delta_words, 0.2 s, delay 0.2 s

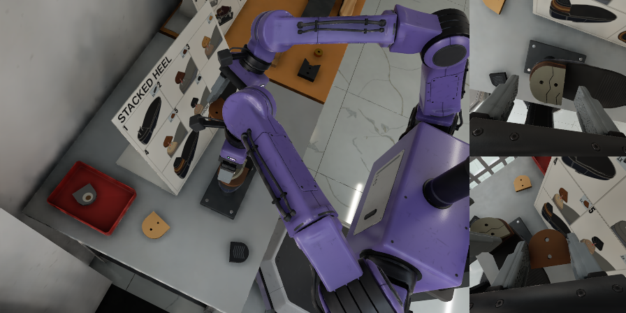R 61 713 466, -42 84 -35, -65 -1 76, 55. L 86 732 340, -3 100 1, 33 0 94, 80. Base. Camera 940, 11 90 43, 99 -13 0

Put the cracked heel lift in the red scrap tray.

R right 0 close 10 L left 5 down 30 away 1 tipaway 0 B500500500
